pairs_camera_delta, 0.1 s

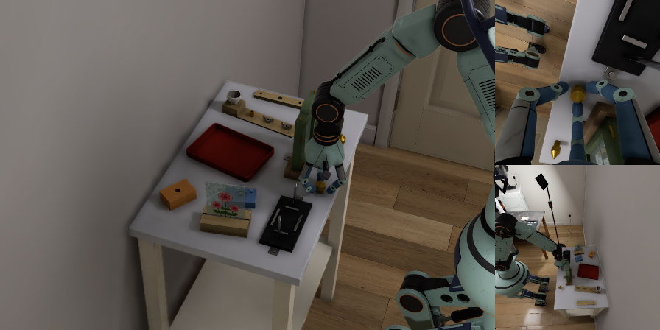R 179 48 1855, -1 74 68, -84 -37 39, 33, tips 0 -25 147, 21 12 146, -21 13 147. Base. Camera 1315, 1 -74 -68

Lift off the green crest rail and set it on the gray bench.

position x=+0 y=-4 z=-3 grip=+1 thumb thumb_x=+0 thumb_y=-1 thumb_z=+0 index index_x=+0 index_y=+0 index_z=+0 middle middle_x=+0 middle_y=+0 middle_z=+0 | base forward=+0 left=+0 turn_left=+0.0
